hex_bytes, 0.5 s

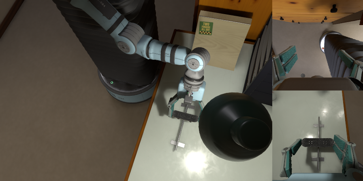R 54 805 229, -16 84 -51, -95 0 30, 94. L 65 683 1003, 0 100 0, -32 0 -95, 120. Camera 1645, -15 91 38, 99 16 0

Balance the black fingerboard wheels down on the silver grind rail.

7BA8269637E380081F3BD800800800800800800000
